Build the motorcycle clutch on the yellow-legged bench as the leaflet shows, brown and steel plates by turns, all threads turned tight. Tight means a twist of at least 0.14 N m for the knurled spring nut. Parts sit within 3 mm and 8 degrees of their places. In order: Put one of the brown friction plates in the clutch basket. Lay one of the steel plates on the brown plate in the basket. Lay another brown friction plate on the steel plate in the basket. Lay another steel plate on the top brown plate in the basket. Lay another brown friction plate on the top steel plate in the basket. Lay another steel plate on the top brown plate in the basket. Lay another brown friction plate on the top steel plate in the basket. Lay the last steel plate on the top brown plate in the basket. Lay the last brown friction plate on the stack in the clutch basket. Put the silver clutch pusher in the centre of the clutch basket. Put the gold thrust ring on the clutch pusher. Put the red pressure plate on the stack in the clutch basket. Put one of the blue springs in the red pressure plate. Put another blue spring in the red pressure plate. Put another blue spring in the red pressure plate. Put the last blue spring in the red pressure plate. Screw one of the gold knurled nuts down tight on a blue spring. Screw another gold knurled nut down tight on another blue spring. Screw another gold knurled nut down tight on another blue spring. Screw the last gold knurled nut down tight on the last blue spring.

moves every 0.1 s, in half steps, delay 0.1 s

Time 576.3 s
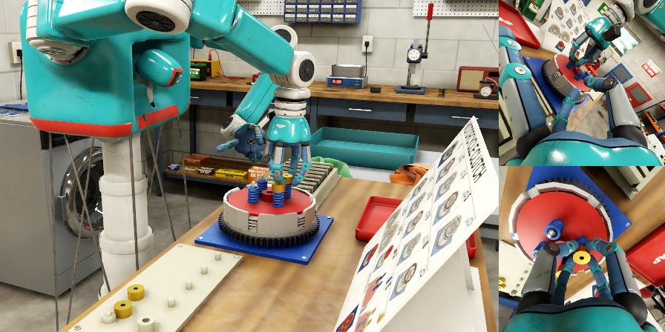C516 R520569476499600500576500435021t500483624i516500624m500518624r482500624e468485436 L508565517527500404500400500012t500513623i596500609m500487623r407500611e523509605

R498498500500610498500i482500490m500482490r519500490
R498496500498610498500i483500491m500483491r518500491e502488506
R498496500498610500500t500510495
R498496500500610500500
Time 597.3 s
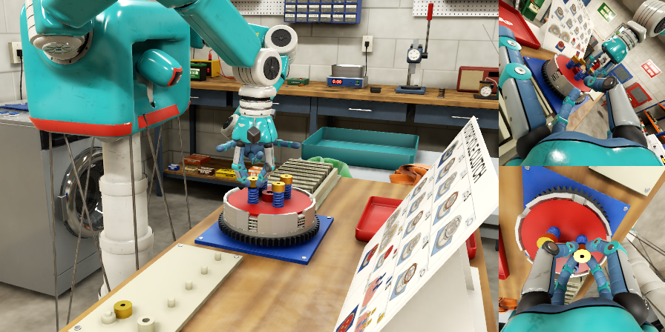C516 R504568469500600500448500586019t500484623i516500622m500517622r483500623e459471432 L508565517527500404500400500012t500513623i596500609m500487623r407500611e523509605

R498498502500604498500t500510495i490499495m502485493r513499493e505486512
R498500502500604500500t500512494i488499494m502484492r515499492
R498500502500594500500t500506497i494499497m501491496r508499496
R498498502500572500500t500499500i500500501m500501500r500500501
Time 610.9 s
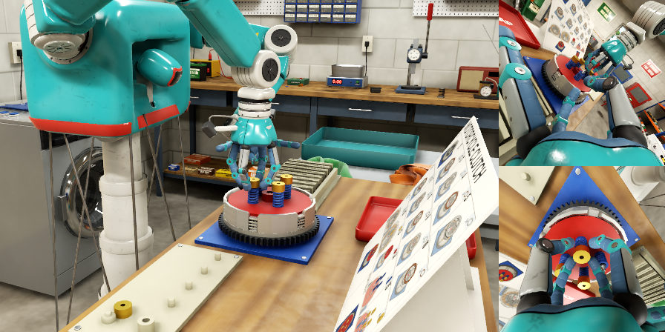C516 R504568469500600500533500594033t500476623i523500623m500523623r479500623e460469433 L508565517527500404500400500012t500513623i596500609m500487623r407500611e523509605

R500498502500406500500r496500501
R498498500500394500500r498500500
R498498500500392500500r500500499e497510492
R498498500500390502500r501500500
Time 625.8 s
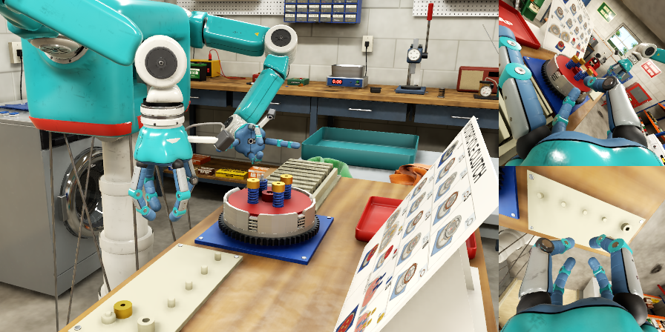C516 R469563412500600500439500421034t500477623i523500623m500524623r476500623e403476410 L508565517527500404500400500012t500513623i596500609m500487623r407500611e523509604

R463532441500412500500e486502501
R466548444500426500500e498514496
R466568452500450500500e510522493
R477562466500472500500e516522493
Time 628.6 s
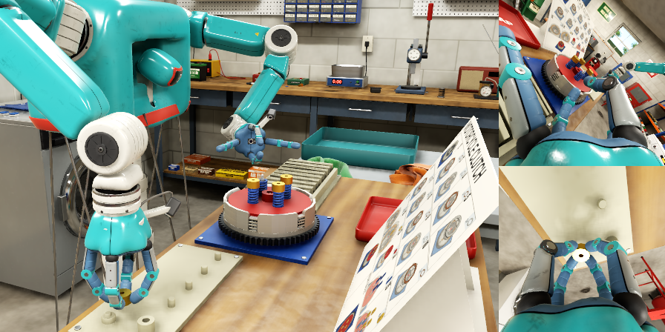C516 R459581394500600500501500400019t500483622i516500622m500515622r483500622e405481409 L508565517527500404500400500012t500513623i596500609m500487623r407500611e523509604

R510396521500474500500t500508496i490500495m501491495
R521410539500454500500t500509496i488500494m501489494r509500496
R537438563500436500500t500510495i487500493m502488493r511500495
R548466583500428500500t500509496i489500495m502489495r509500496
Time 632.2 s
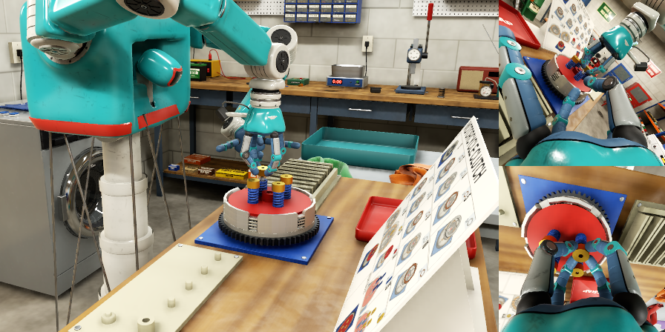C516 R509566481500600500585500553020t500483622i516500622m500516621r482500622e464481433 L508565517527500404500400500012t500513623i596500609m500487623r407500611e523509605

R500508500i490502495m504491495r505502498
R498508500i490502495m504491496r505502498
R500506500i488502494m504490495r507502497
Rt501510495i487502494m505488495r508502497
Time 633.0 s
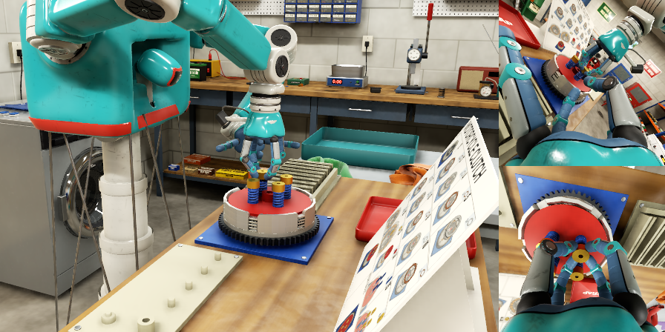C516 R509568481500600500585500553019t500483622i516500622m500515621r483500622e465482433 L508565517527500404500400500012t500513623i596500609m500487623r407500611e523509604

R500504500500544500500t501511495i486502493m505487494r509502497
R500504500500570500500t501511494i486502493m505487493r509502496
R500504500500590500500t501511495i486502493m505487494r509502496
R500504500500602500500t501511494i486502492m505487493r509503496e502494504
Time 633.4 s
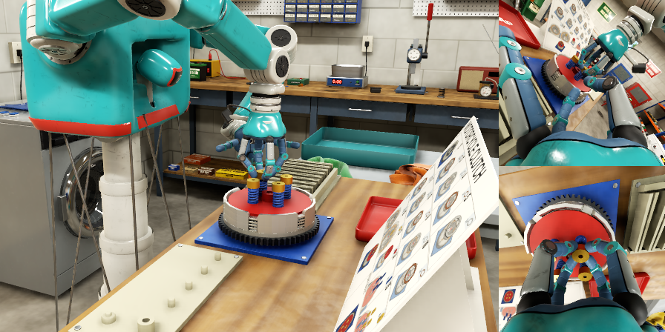C516 R509568481500600500600500508019t500483622i515500622m500515621r483500622e465481434 L508565517527500404500400500012t500513623i596500609m500487623r407500611e523509605

R500502500500606498500t501511495i486502493m506487494r509503497
R498502500498606498500t501511494i486502493m506487493r509503496
R498502500500606500500t501511495i486502493m506487494r509503496e505494508
R498502500500606500500t501511495i486502493m506487494r509503496
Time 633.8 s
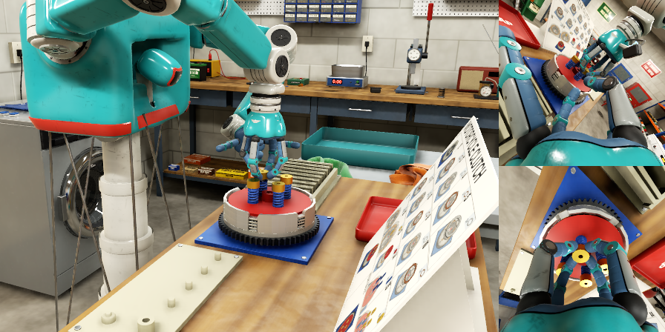C516 R509568481500600500576500435019t500483622i515500622m500515621r482500622e465478435 L508565517527500404500400500012t500513623i596500609m500487623r407500611e523509604

R498502500500606500500t501511495i486503493m506488494r509503496
R498502500500606500500t501511495i486503493m506487493r509503496e505490510
R498502500500606500500t501511495i486503493m506487493r509503496
R498502502500606498500t501511495i487503493m506487493r509503496
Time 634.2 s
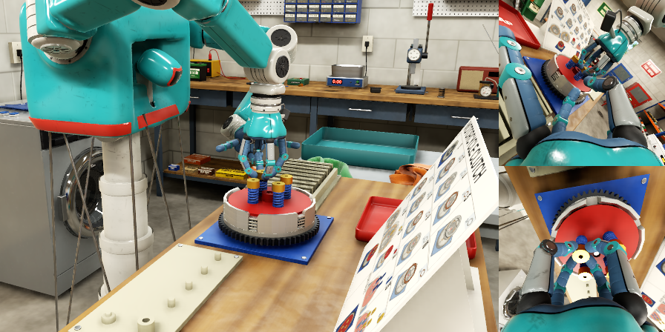C516 R509568481500600500507500400019t500483622i515500622m500515621r482500622e466476436 L508565517527500404500400500012t500513623i596500609m500487623r407500611e523509604

R498502502498606498500t501511495i486503493m506487494r509503496
R498502502500606500500t501510495i486503493m506487494r509503496
R498502502500604500500t501510495i487503493m506487493r509503496e505488512
R498502502500606500500t501510495i487503493m506487493r509503496
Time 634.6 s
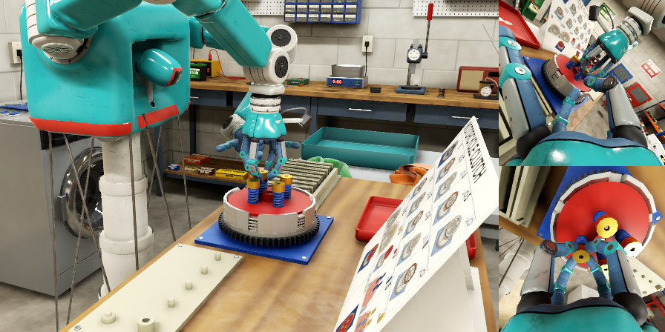C516 R509568481500600500434500425019t500483622i515500622m500516621r482500622e466474438 L508565517527500404500400500012t500513623i596500609m500487623r407500611e523509604

R498502502500606500500t501510495i487503494m506486493r509503496
R498500502500606500500t501510495i487503493m506487493r509503496
R498500504498606500500t501510495i486503493m506486493r509503496e507484517
R500500504498604500500t501510495i486503493m506486493r509503497
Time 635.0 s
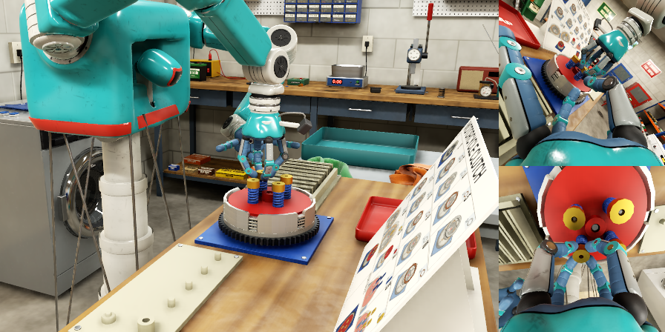C516 R508568481500600500400500494019t500483622i516500622m500516621r483500622e467471440 L508565517527500404500400500012t500513623i596500609m500487623r407500611e523509604

R500500504500604500500t501510495i487503493m506486493r509504496
R500500502500606498500i487503494m506487494r508504497e505482520
R500500502498606498500t501510495i487504493m506486493r508504496
R500500504498606500500t501510496i486504493m506487494r508504497
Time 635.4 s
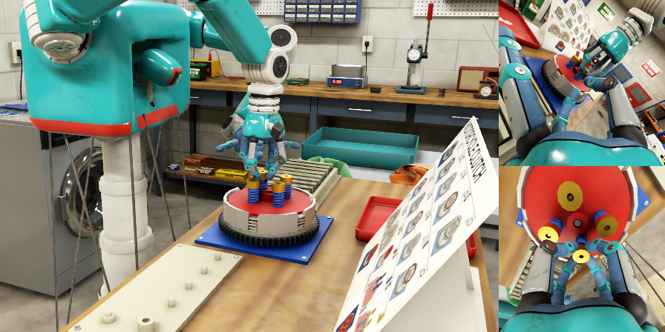C516 R508568481501600500425501566019t500483622i516500622m500516621r483500622e468466444 L508565517527500404500400500012t500513623i596500609m500487623r407500611e523509604

R500500502500606500500t501510496i486504493m506485493r508504497
R500500502500606500500t501510495i486504493m506485492r508504497
R500500502500606500500t501510495i485504493m506486493r508504497e508480529
R500500502500596500500t500506497i492502496m503492496r505502498
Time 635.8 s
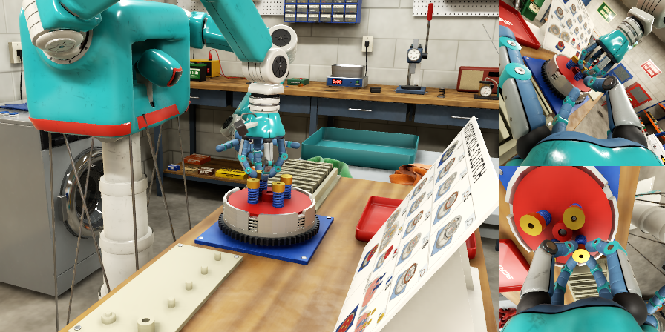C516 R508568481500600500494500600019t500483622i516500622m500515621r483500622e469462449 L508564517527500404500400500012t500513623i596500609m500487623r407500611e523509605

R500500502500576500500t500501500i499500500m500499500r501500500
R500500502500550500500t500499500i501500500m500502500r499500500
R500500502500524500500t500498500i503500500m500503500r497500500
R498500500t500498500i503500500m500503500r497500500
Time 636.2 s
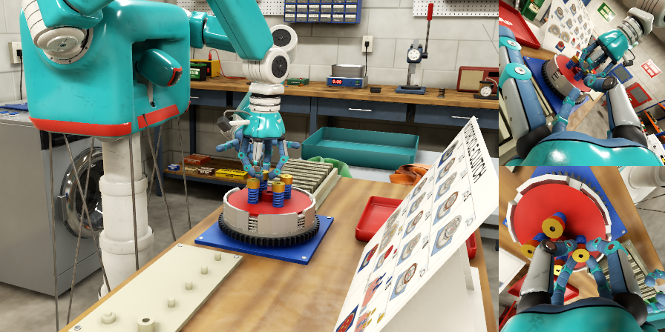C516 R509568481500600500533500594023t500480623i518500622m500517621r481500622e470460453 L508565517527500404500400500012t500513623i596500609m500487623r407500611e523509604

hold
Rt500499500r499500500
R498496500500486500500t500498500i502500500m500502501r499500500
R498496500500456500500i503500500m500503501r498500500
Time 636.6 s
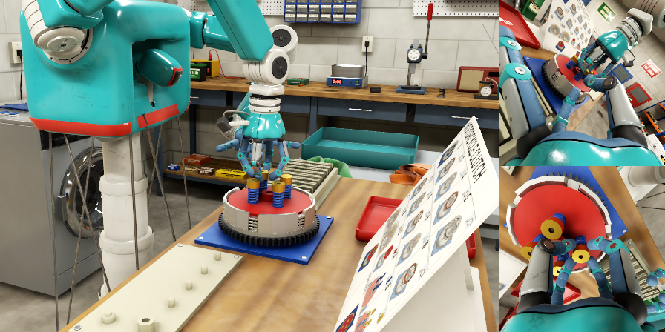C516 R509568481500600500529500596027t500479623i520500622m500519622r479500622e469461452 L508565517527500404500400500012t500513623i596500609m500487623r407500611e523509604

R498498500500428500500m500503501r498500501
R498498502500408500500t500499500i502500501m500503501
R498498500500398500500
R500498500502394500500
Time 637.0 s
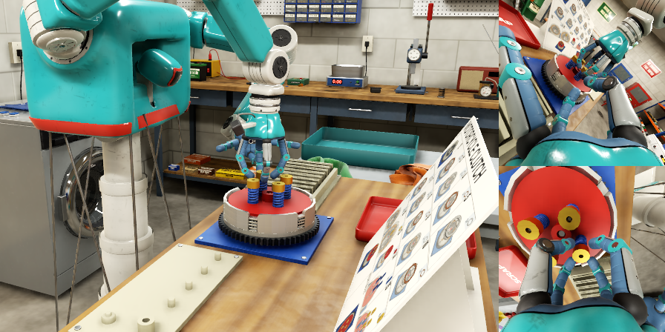C516 R509568481500600499465500594032t500477623i523500623m500522623r477500623e469464447 L508565517527500404500400500012t500513623i596500609m500487623r407500611e523509604

R498498500502394500500
R498496500500394500500
R498496500500394500500
R498498500500394500500
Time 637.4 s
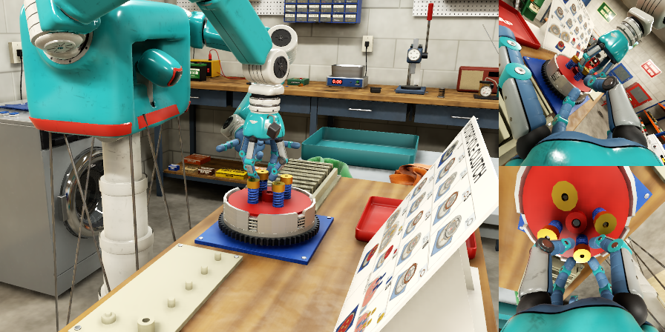C516 R509568481500600500408500540032t500477623i523500623m500523623r477500623e467469442 L508565517527500404500400500012t500513623i596500609m500487623r407500611e523509604

R498498500500392500500e497514488
R498498502500392500500
R498498502502394500500
R498498500500394502500
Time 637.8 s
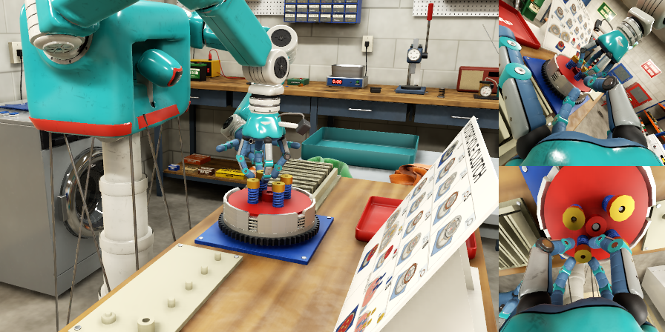C516 R509568481500600500408500461032t500477623i523500623m500523623r477500623e466472439 L508565517527500404500400500012t500513623i596500609m500487623r407500611e523509605

R498496500500394500500e497508492
R498496500500394500500
R500496502502392500500
R498498500502394502500
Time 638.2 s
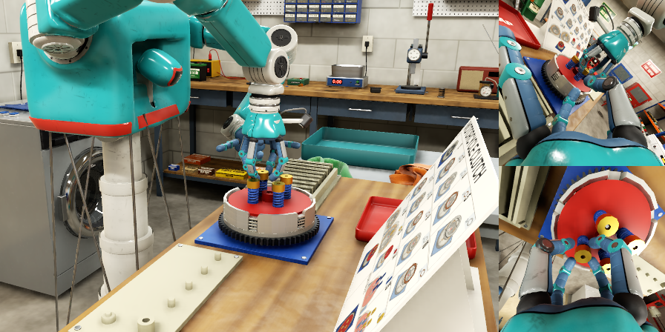C516 R509568481500600500464500407032t500477623i523500623m500523623r477500623e466475437 L508565517527500404500400500012t500513623i596500609m500487623r407500611e523509604

R498498498500394500500
R500498500500394500500e500508496
R498498502500394500500
R498498502500394500500
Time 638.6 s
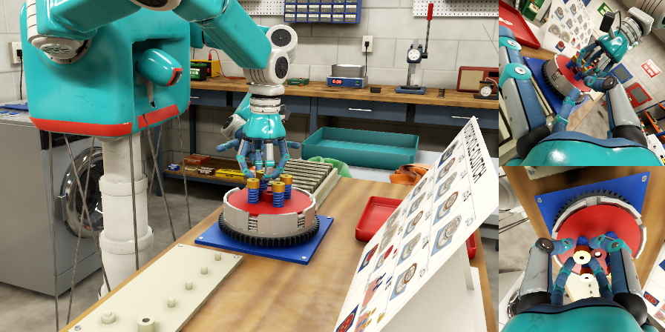C516 R509568481500600500543500410032t500477623i523500623m500523623r477500623e466478436 L508565517527500404500400500012t500513623i596500609m500487623r407500611e523509604

R498498500500394500500
R498498498500394502500e498504496
R498496500500392502500
R500496502502392500500
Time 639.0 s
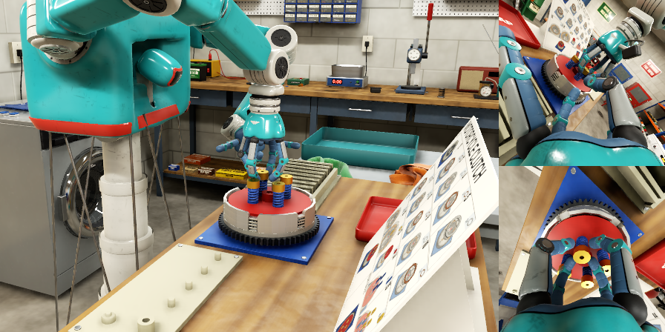C516 R509568481500600500595500468032t500477623i523500623m500522623r477500623e465479435 L508565517527500404500400500012t500513623i596500609m500487623r407500611e523509604

R500498502502404500500t500504500i494500500m500496500r505500500
R498498500500426500500
R498498500500460500500t500504500i494500500m500495500r505500500
R498498500500508500500t500504500i494500499m500495500r505500500
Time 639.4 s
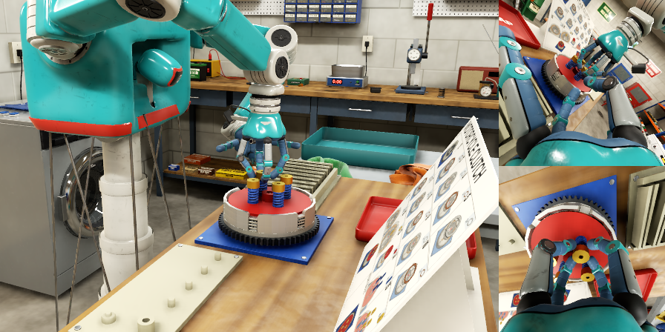C516 R509568481500600500598500522025t500481623i518500624m500519623r481500623e465481433 L508565517527500404500400500012t500513623i596500609m500487623r407500611e523509605

R498498500500554500500t500504500i494500500m500495500r501500500e502490506
R498498502498588500500t500499500i499500500m500495500
R498498502498604500500t500503498i494500497m500495497r507500497
R498498500500608500500t500508496i488500493m500489494r514500493
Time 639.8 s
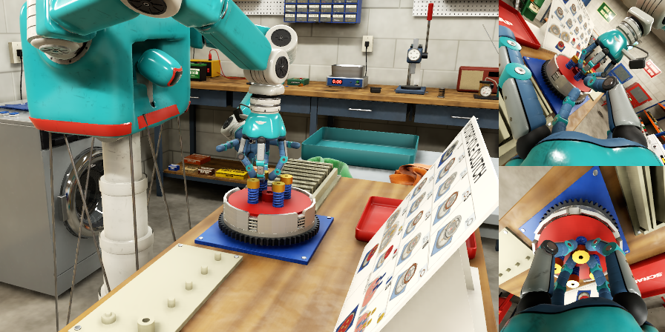C516 R509568481500600500594500465022t500481623i516500624m500517624r481500624e465480435 L508565517527500404500400500012t500513623i596500609m500487623r407500611e523509605

R496498500500610498500t500512494i483500490m500484490r521500489e502492506
R496496500500610498500t500511495i484500491r520500490
R496496502500610500500m500485492e503486508
R496496502500610500500i485500492r518500491
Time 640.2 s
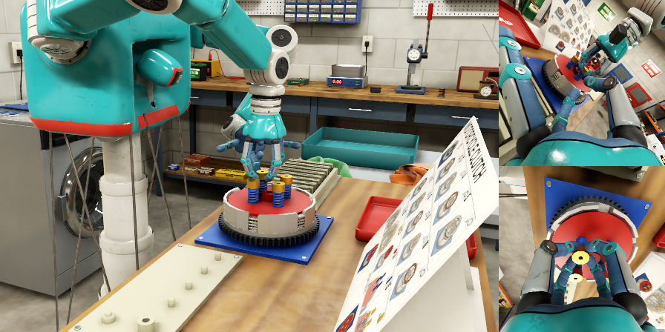C516 R509568481500600500538500407019t500483622i515500623m500516622r482500623e466478436 L509565517527500404500400500012t500513623i596500609m500487623r407500611e523509604

R496496502500610500500
R494496502500610498500
R496496504498610498500e503484510
R496496504500610500500
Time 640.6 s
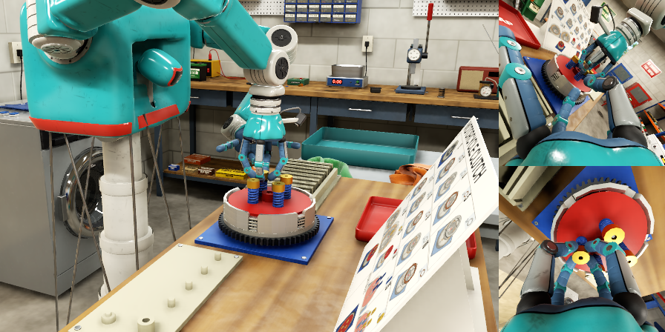C516 R509569481500600500457500410019t500483622i515500623m500516622r482500623e466475437 L509565517527500404500400500012t500513623i596500609m500487623r407500611e523509604

R496496506500610500500
R496496506500610500500e505482516
R496496506500610498500
R498496506500610498500m499485492r518500491
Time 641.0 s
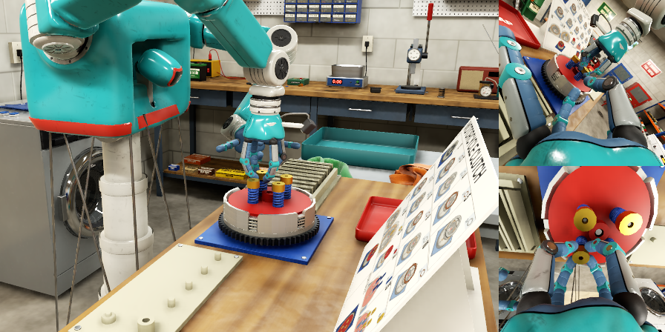C516 R509569480500600500404500471019t500483622i515500623m500516622r482500623e467472439 L508565517527500404500400500012t500513623i596500609m500487623r407500611e523509604

R498496506500610500500m499485492r519500491
R500496506500610500500m499485492r518500491
R500496506500610498500m498485492e508480521
R500496506498610498500m498485492
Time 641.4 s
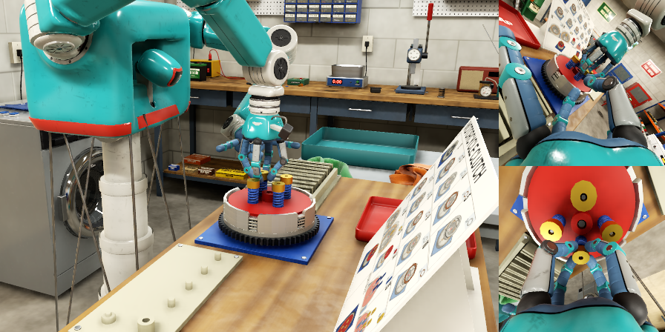C516 R508569481500600500414500552019t500483622i515500623m500516622r482500623e467469442 L508564517527500404500400500012t500513623i596500609m500487623r407500611e523509605

R500496506500610500500m498485492
R502496504500610498500m498485492
R502496504500610498500m498486493
R502496504500610500500m498486493e508480531
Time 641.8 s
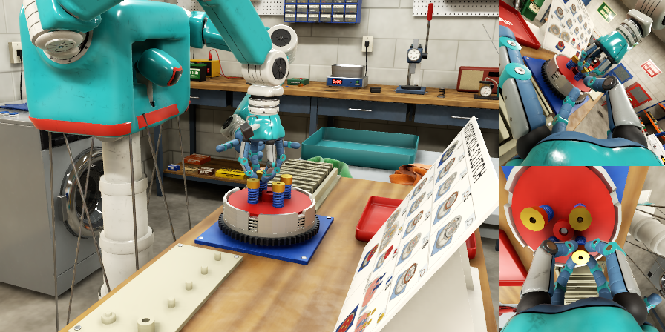C516 R508569481500600500481500598019t500483623i515500623m500515622r482500623e469465447 L508565517527500404500400500012t500513623i596500609m500487623r407500611e523509604

R502496502500604500500t500506497i491500496m499492496r510500495
R502496502498590498500t500501500i499500500m500499500r501500500
R500496502500566498500t500499500i501500500m500501500r499500500
R500496500500532500500t500498500i503500500m500503500r498500500
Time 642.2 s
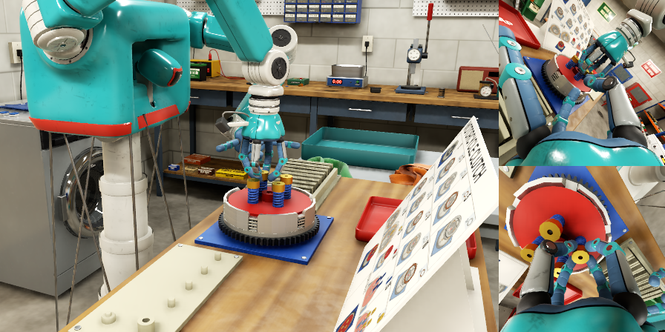C516 R508568481500600500545500589022t500481623i516500623m500516623r481500624e470460453 L508565517527500404500400500012t500513623i596500609m500487623r407500611e523509605

Rt500497499i504500499m500504499r497500499
R500498500500500500500t500497500m500504500r497500500
Rt500498500i503500500r497500500
R498496500500486500500
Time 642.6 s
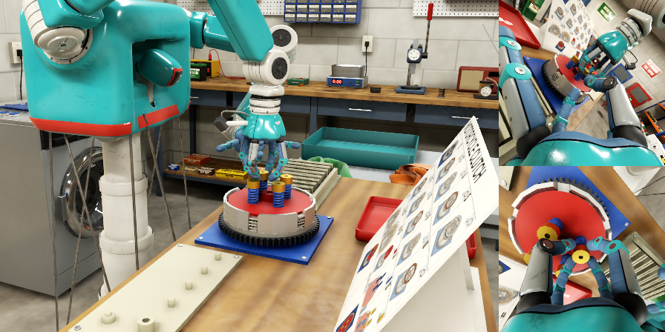C516 R509569481500600500549500587029t500478623i520500623m500520622r479500623e470460453 L508565517527500404500400500012t500513623i596500609m500487623r407500611e523509605

R498496500500456500500r497500500
R500498502500426500500r497500501
R498500500500404500500r497500501
R498498500502394500500i502500500m500501500r499500500
